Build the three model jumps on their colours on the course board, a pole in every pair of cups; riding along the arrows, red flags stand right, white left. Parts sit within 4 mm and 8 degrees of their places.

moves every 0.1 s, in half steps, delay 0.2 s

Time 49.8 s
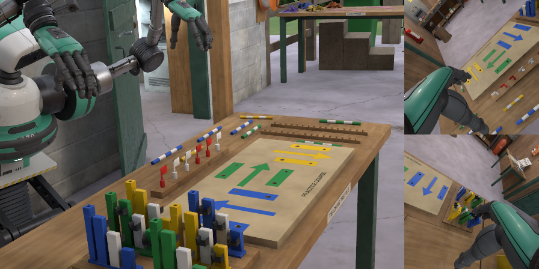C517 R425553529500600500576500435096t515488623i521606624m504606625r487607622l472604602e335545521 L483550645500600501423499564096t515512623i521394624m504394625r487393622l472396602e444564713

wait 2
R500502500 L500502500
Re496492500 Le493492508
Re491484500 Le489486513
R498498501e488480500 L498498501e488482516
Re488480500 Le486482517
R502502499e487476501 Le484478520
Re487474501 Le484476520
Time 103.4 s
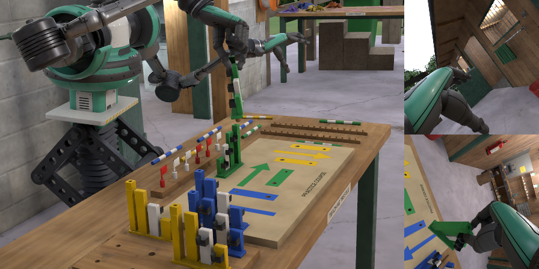C517 R517551551499592461599496486000t518536624i516556625m507545563r490543556l478542551e417526533 L575574720571565527439576478096t515512623i521394624m504394625r487393622l472396602e459599743

R574550569500536500500e618480549
R570564564500532500500
R561576558500526500500
R552586549499522498500
R541596537499518498500
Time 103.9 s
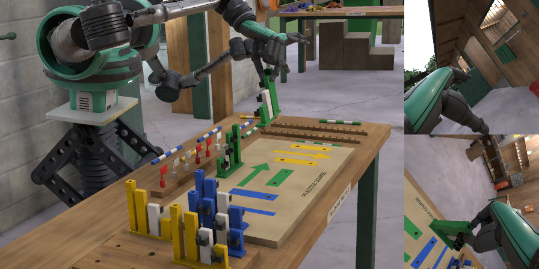C517 R534564567488592462592496460000t518536624i516556625m507545563r490543556l478542551e448523545 L575574720571565527439576478096t515512623i521394624m504394625r487393622l472396602e460599743

R531602527500514500500e546536534
R519600517502510499500t503529487i506473486e532534526
R509590509501506497500
R504570503499504498500
R501548502t502526488i505475488
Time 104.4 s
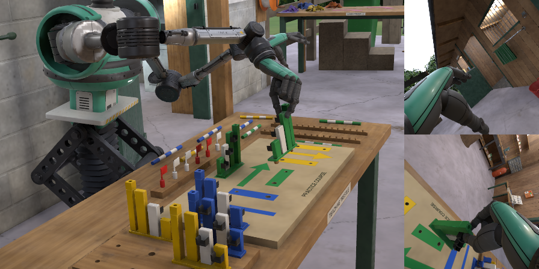C517 R542590573484592463586495449000t518536624i516556625m507545563r490543556l478542551e459532554 L575574720571565527439576478096t515512623i521394624m504394625r487393622l472396602e459599743

R501522502t501522491i504479491
Rt501514495i503486495m500501499
Rt501513495i502487495
hold
Rt501513496
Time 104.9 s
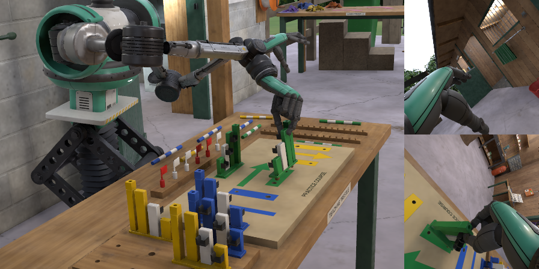C517 R542596573484591463586494449001t517535624i516557626m507546562r490543556l478542551e461535554 L575574720571565527439576478096t515512623i521394624m504394625r487393622l472396602e459599743

R500498500498494505500
R498498501498488513500
R498498501499486514500
R499498503498488513500
R501498502498492508500
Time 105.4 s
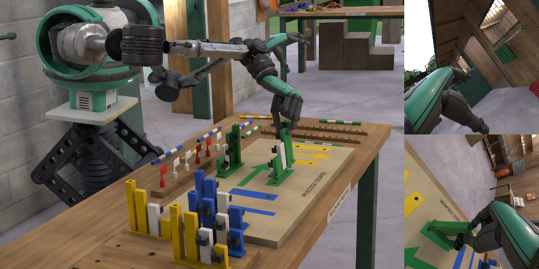C517 R541596573480590461589500454001t517535624i516556625m507546562r490543556l478542551e461535555 L575574720571565527439576478096t515512623i521394624m504394625r487393622l472396602e459599743

hold
hold
hold
R501504502502500504500
R502510504501502506500
R501512502
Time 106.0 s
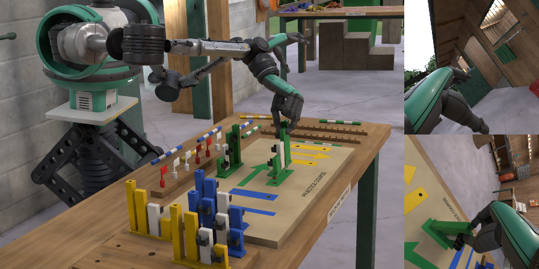C517 R541596573478589459591503458001t517535624i516556625m507546562r490543556l478542551e461535555 L575574720571565527439576478096t515512623i521394624m504394625r487393622l472396602e459599743

R501510497t500514495m500499501
R499510494
R499510494
R499514498
R500520504t502515495i503486495
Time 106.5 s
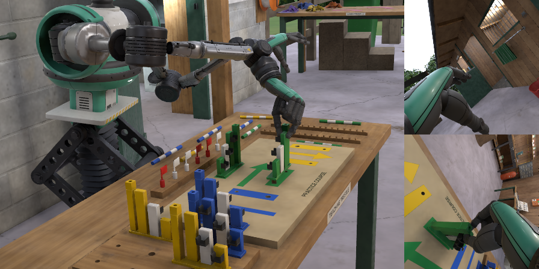C517 R542599573475588460590506457001t515535624i516557625m507545563r490543556l478542551e462536556 L575574720571565527439576478096t515512623i521394624m504394625r487393622l472396602e459599743

R498518505t503518494i503482493
Rt506520492i504479491
Rt508523491i505475489
Rt508525489i505473487
Rt508528487i506470484
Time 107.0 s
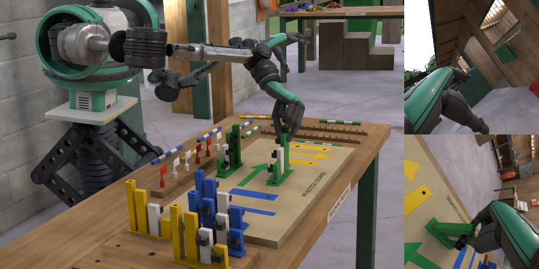C517 R542600573475588460590505457000t512536623i516557626m507545563r490543556l478542551e462537556 L574574720571565527439576478096t515512623i521394624m504394625r487393622l472396602e459599743

R499504503i506470485
R499498503t509527488
R498490501e499488498
R498486501
R500480500t506521491i504478490m500500499
R500480500t505513496i502486495r500501499
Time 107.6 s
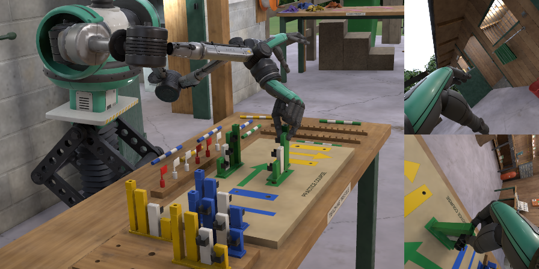C517 R542599573475588460590506457000t514536624i516557626m507545563r490543556l478542551e462535556 L575574720571565527439576478096t515512623i521394624m504394625r487393622l472396602e459599743

Rt505512496i502487495
R498496501t505513496
hold
hold
R501500502496496505500
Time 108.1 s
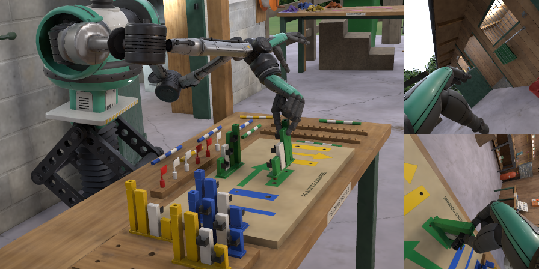C517 R542597573475588460590506457001t517535624i516557625m507545562r490544555l478542551e462534556 L575574720571565527439576478096t515512623i521394624m504394625r487393622l472396602e459599743

R503500505494492510500
R504502507492490511500
R503500505492490511500t501514495m500500501
hold
R500498500498498501500
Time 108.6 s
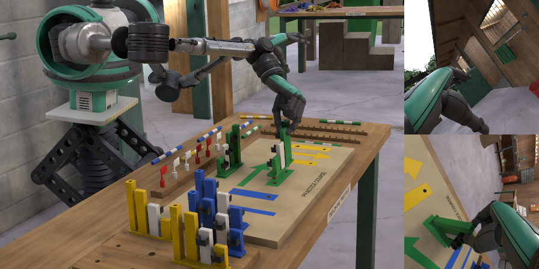C517 R542597574471584453592511463001t517535624i516557625m507545563r490544555l478542551e464534559 L575574720571565527439576478096t515512623i521394624m504394625r487393622l472396602e459599743

hold
hold
R498506501496500502500
R499512503
R498514501496498500500
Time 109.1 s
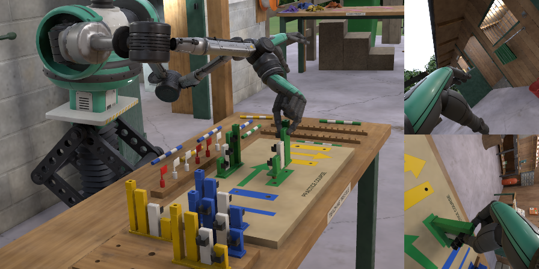C517 R542597574471583452592511463001t517535624i516557625m507545563r490544555l478542551e465534559 L575574720571565527439576478096t515512623i521394624m504394625r487393622l472396602e459599743

R499510498
R499508494500500500500
R499510494
R500514500
R500518504
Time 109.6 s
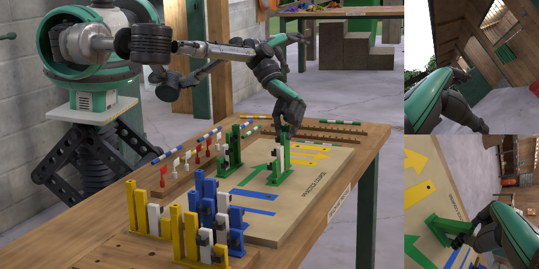C517 R542600573471582451592511464001t517535624i516557625m507545563r490544555l478542551e465536559 L575574720571565527439576478096t515512623i521394624m504394625r487393622l472396602e459599743

R500512504
hold
hold
R500502500t501510497i502490497
R500504500t500503499i500497499
R500502500t500499500i500501500
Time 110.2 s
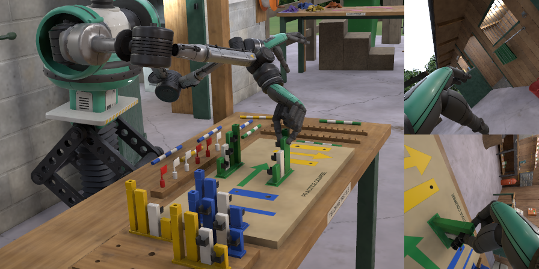C517 R542603574471582451592511463001t516535624i516557626m507545563r490544555l478542551e465537560 L575574720571565527439576478096t515512623i521394624m504394625r487393622l472396602e459599743

Rt501499500i500501500
R500498500t501498500i500501500
R500494500t501500500i500499500
R498480501t501497500i500502499
R497462499t500492500i499508499m500498503r500498504l500499503e499478498
R495446491502504499500t499493500i499508500m500498505r500499503
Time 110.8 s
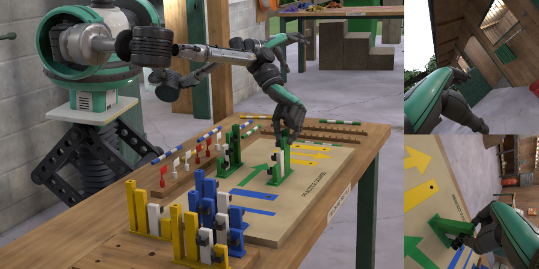C517 R542602574471582451592511464004t516533624i516559626m507545563r490544555l478542551e465536560 L575574720571565527439576478096t515512623i521394624m504394625r487393622l472396602e459599743

R488440479502510499500t499496500m500499507r500498506l501498506
R473450446506522494500r500499503
R457466414509536491500l500500503
R447484395512550489500m500500502r500500502l500500502e446494448
R443492392513556486500m499500502e446500452
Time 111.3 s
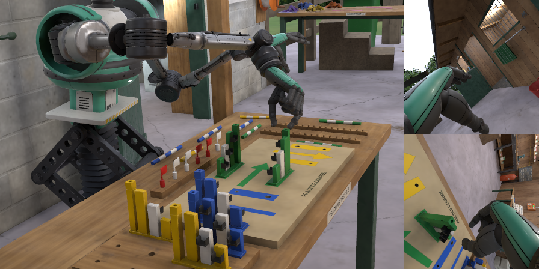C517 R536589564468585459586509450014t516526624i515567626m507543570r490541561l479540557e458531552 L575574720571565527439576478096t515512623i521394624m504394625r487393622l472396602e459599743

R441496393511560483500m499500502r500500502e443506454
R441498393508564482500m500500502r500500502l501500501e444506460
R441498393507568480500r500500502e448502467
R440496391505568479500m500501502
R438498392502568478500r500499501
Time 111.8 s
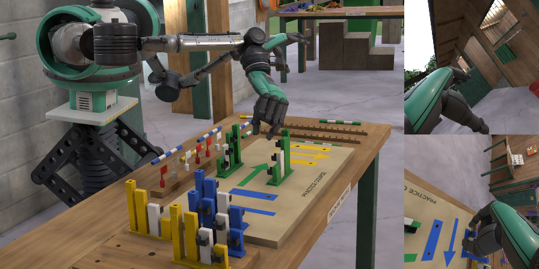C517 R521588537468594487547504412014t516526624i515567626m506543573r490541565l479539559e443532541 L575574720571565527439576478096t515512623i521394624m504394625r487393622l472396602e459599743

R439500394499568478500r500499501
R440498396496568477500
R439498397493564479500
R440498399492560482500
R441500400491556484500e475502491
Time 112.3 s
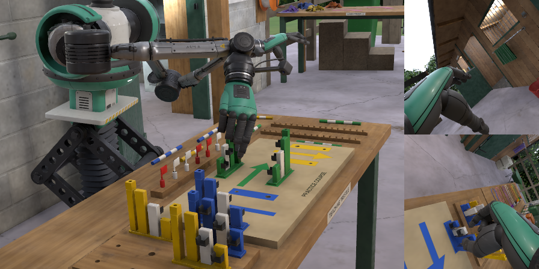C517 R505588509485599500487498401015t516526624i515567626m506544574r490540566l479539559e430535535 L575574720571565527439576478096t515512623i521394624m504394625r487393622l472396602e459598743

R444506407491548487500e478496494
R450512418491540491500e486502496
R465520441493526495500
R480526468495514496500
R493516488
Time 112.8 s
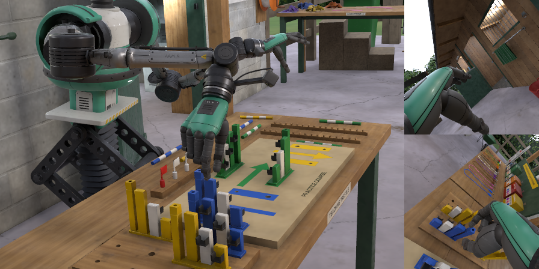C517 R492590488495600497450495414015t516526624i515567626m506544574r490540566l479539559e425536533 L575574720571565527439576478096t515512623i521394624m504394625r487393622l472396602e460599743

hold
hold
hold
R504514503
R507526505501502502500
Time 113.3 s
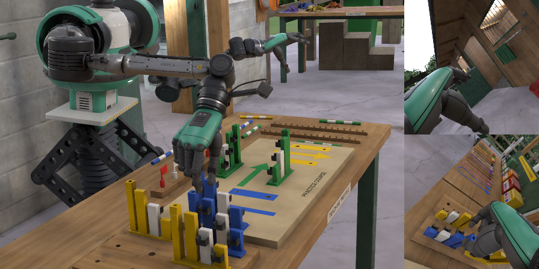C517 R491593485496600496447494415015t516526624i515567626m506544574r490540566l479539559e425536533 L575574720571565527439576478096t515512623i521394624m504394625r487393622l472396602e460599743

R506534503
R503534501500500500500t499502501i500497500
R500528500t500503500i501495499
R498518501t501513497i502486496m500500498r500500498l500500499
R500508500t500504499i500497499m500500499r499500500l500499500
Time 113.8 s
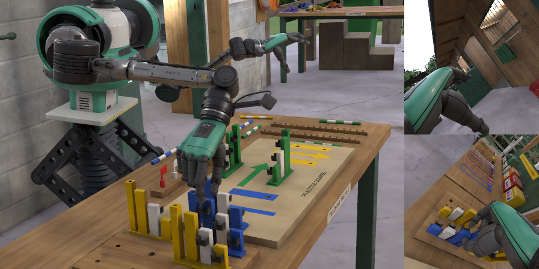C517 R492601486496600496447494416012t515527625i515565625m506544574r490540566l479539559e427539534 L575574720571565527439576478096t515512623i521394624m504394625r487393622l472396602e460599743

Rt501509498i501492498m500500498r500500499l500500499
Rt499496501i499506502m500500501r500500501l500500501
hold
Rt501507498i501494498m499500500r500501500l500500499
Rt502521493i503479492m500500497r500500497l500500497
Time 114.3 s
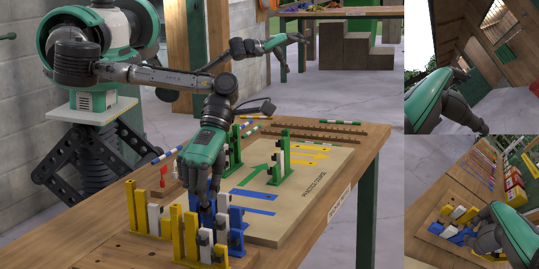C517 R492602486496600496447494416005t515533624i516561625m506544573r490540565l479539559e427539534 L575574720571565527439576478096t515512623i521394624m504394625r487393622l472396602e460599743

Rt500499501i500501501m500500501r500500501l500500501
Rt500504499i501497499m500500501r500500501l500500501
Rt501515494i502485494m500500498r500501499l501500499
Rt503527488i505475487r500500497
R500500500t503525489i505476488m500500497r500500497l501501497
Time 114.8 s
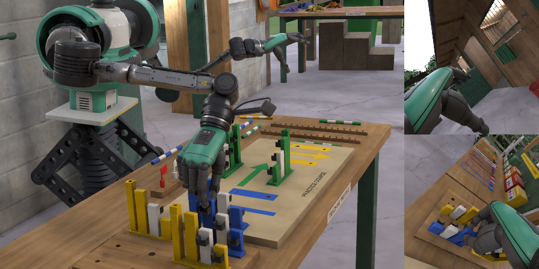C517 R492602486496600496447494416001t516535623i516558624m506544573r490540565l478539559e427539534 L575574720571565527439576478096t515512623i521394624m504394625r487393622l472396602e460599743

R500496500t503525489i505476488m500500497r500500497
R500482500m500500497r500500497l500500498
R499462503m500500497r500500497l500500498
R500436504m500500497r500500497l500500498
R502414508
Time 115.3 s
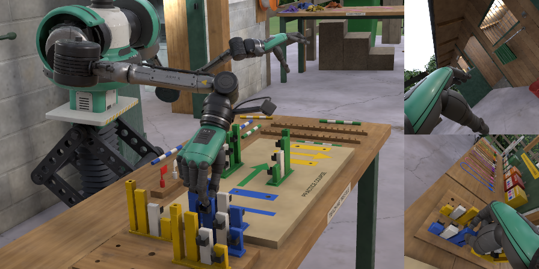C517 R492598486496600496447494416000t515537623i516557624m506544568r490540560l479540555e427538534 L575574720571565527439576478096t515512623i521394624m504394625r487393622l472396602e460599743

R507402521m500500497r500501498l500501498
R511400537e504470503
R518410558e512470505
R524424573500500500500m500501498r499501499l500501499e516472507
R533442589e525462512
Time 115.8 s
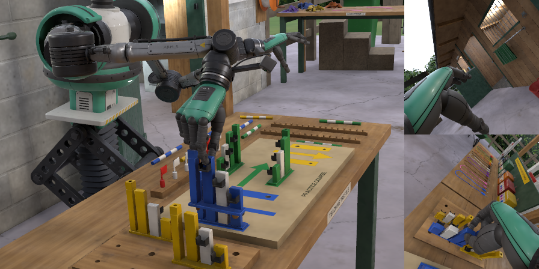C517 R494576492496600496446494416000t515537623i516557624m506544564r491541557l478541552e427531534 L575574720571565527439576478096t515512623i521394624m504394625r487393622l472396602e460599743

R536458599500500500500e528444519 Le497500499
R536476603r500501499e531440524
R535490604500500500500e536444528
R537504605e541460530
R537516605e547474531
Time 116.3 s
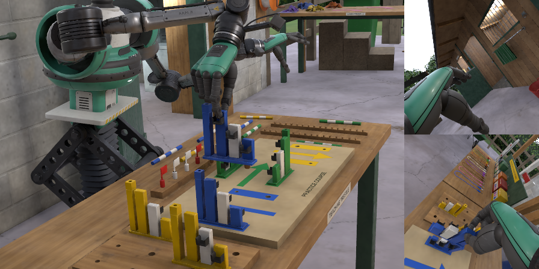C517 R504565519497600495447494416000t515537623i516557624m506545562r490543556l478542551e434519539 L575574720571565527439576478096t515512623i521394624m504394625r487393622l472396602e459599743

R535534602e552478536
R532550592e551490534
R526570577e547510527
R521586559
R514592538501500497500
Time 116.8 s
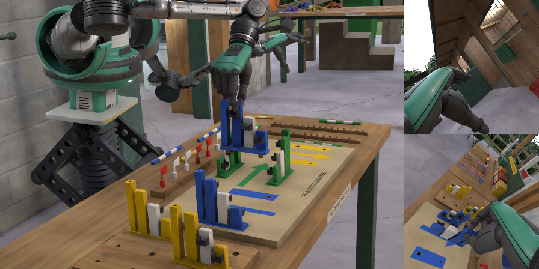C517 R513575543496600494446493416000t515537623i516557624m506545562r490543556l478542551e447515547 L575574720571565527439576478096t515512623i521394624m504394625r487393622l472396602e459599743

R508586518
R502566508
R501544502
R501522502
hold
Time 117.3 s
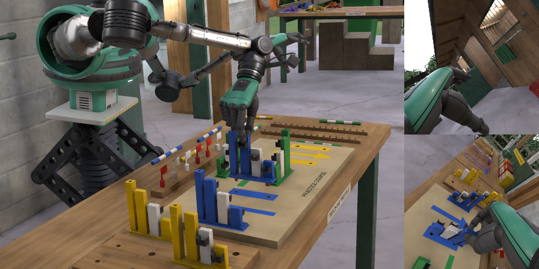C517 R515595549497600494446494416000t515537623i516557624m506545562r490543556l478542551e453523549 L575574720571565527439576478096t515512623i521394624m504394625r487393622l472396602e459599743

hold
hold
R499504498501498502500
R501508497
R499510498499500503500e508498507
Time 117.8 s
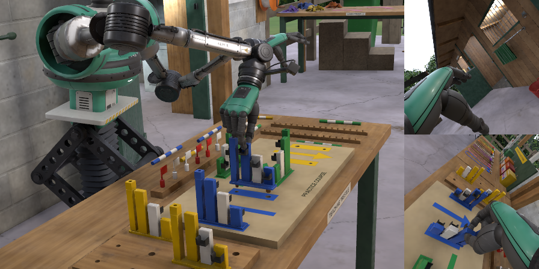C517 R515597549497600494447494415000t515537623i516557624m506545562r490543556l478542551e453524549 L575574720571565527439576478096t515512623i521394624m504394625r487393622l472396602e459599743

R498510501
R497508499
R497508499
R499514498
R500518500
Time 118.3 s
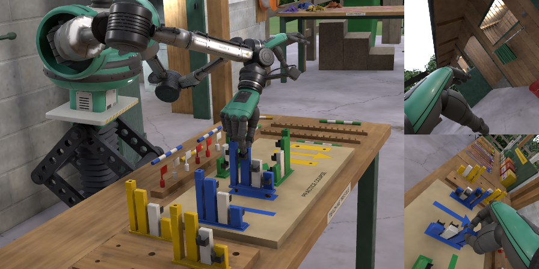C517 R515599549496600494447493416000t515537623i516557624m506545562r490543556l478542551e454524550 L575574720571565527439576478096t515512623i521394624m504394625r487393622l472396602e459599743

R501514502
hold
R500498500
hold
Rt502519492i503482492
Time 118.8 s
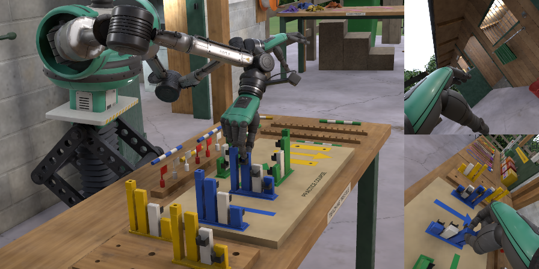C517 R515602549496600494447493416000t515537623i516557624m506545562r490543556l478542551e455526550 L575574720571565527439576478096t515512623i521394624m504394625r487393622l472396602e459599743

R500500500t501507498i501494498
R500502500t500499500i500501500
R500500500t500499500i500501500
Rt500498500i500501500
R500498500t500498500i500501500
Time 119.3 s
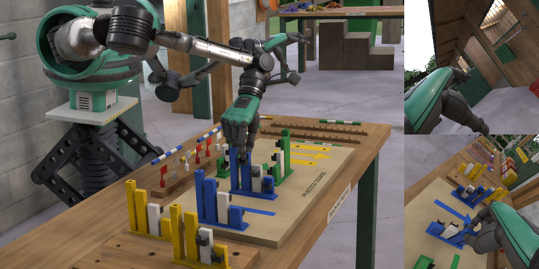C517 R515602549496600494447493416003t515535623i516560624m506545562r490543556l478542551e455526550 L575574720571565527439576478096t515512623i521394624m504394625r487393622l472396602e459599743

R500494500t500498500i500502500
R500480500t500497500i500503500
R497464499t500495500i500503500m500500502r500498502l500499501
R497450495t500495501i499503501m500499507r500498506l500500503
R493444483t500496501i499503501m500499508r500500505l500499504
R481452453m500499506r500500503l501497504e464480476
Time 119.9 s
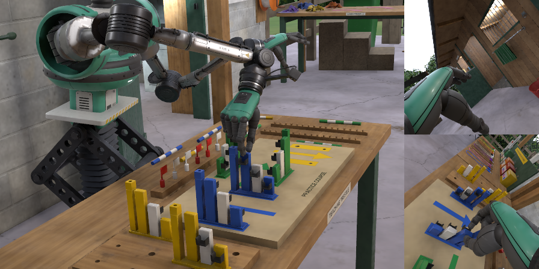C517 R515595548496600494447493416010t515529623i516564625m506544565r490541559l478541552e453523549 L575574720571565527439576478096t515512623i521394624m504394625r487393622l472396602e459599743

R467468420i500501500m500501503r500500502l501498504e448484467
R459484401t500499500i500501500m500500502r500500502l501499504e441492464
R458494395m500500502r500500502e440500465
R458498395m500500502r500500502
R458498395m500500502r500500502
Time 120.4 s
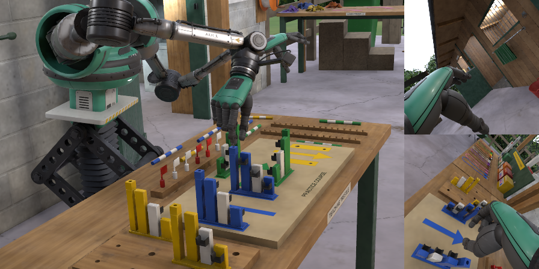C517 R506588528496600495447494415014t515527624i515567625m507544572r490541563l479539559e441520542 L574574720571565527439576478096t515512623i521394624m504394625r487393622l472396602e459599743

R457502396
R458498395r500499501
R458498395
R458500395
R458500395
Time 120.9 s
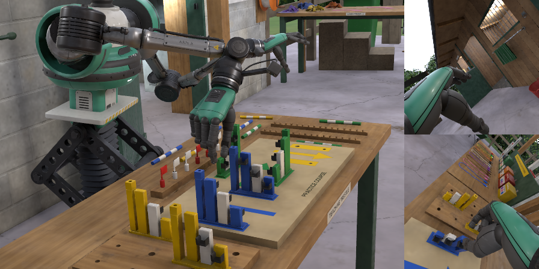C517 R496588504496600496447494415014t515526624i515567625m507544574r490540566l479539559e428524535 L575574720571565527439576478096t515512623i521394624m504394625r487393622l472396602e459598743

R458500398500500500500
R461506405e486520496
R466514418e494520497
R478522444
R490522469
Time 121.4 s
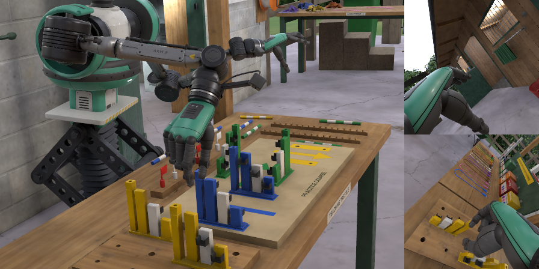C517 R485589477496600497447495415014t515526624i515567625m507544574r490540566l479539559e423529533 L574574720571565527439576478096t515512623i521394624m504394625r487393622l472396602e460599743

R496518489
hold
hold
hold
hold
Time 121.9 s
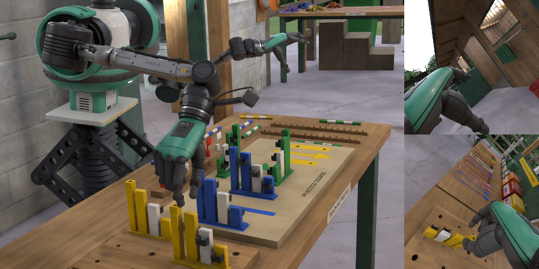C517 R483593471496600496447494415014t515526624i515567625m507544574r490540566l479539559e423530533 L575574720571565527439576478096t515512623i521394624m504394625r487393622l472396602e460599743

R504506503502502499500
R507514505
R507522505
R504526503
R500528500
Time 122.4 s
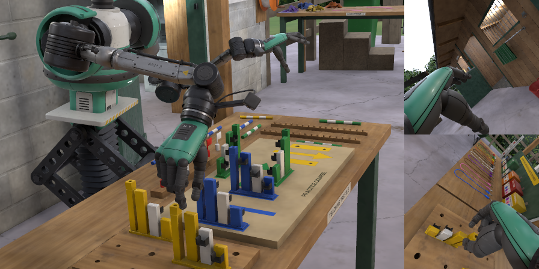C517 R484596472496600497446495416014t515526624i515567625m507544574r490540566l479539559e425531534 L575574720571565527439576478096t515512623i521394624m504394625r487393622l472396602e460599743

R500524500t500501500i500498500
R500518500t500502500i500497500
R500514500t501510498i501489497m500500498r500501498l500500498
Rt500503500i500497500m500500501r500500501l500500501
Rt500502501i500498501r500500501l500500501
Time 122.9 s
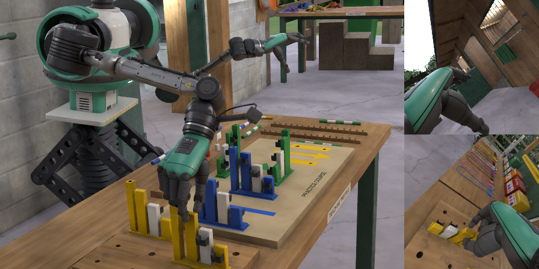C517 R484602472496600497446495416008t515530624i516563625m507544573r490540565l479539559e426533534 L575574720571565527439576478096t515512623i521394624m504394625r487393622l472396602e460599743

hold
Rt500502500i500496500
Rt500504500i501495500
Rt500504500i501495500
Rt500501500i500497500
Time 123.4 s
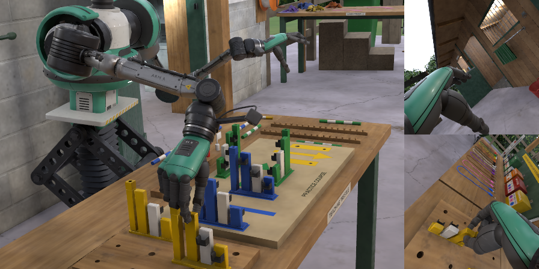C517 R484602472496600497446495416003t515533624i516559626m507543575r490540566l479539560e426533534 L575574720571565527439576478096t515512623i521394624m504394625r487393622l472396602e460599743

Rt501511496i502488495m500500498r500500499l500500499
Rt502522491i504478489m500500497r500500497l501500497
R500498500t504530486i506472485m500500497
R500480500i505473486m500500497r500500497l501501497
R501458502m500500497r500500497l501500497
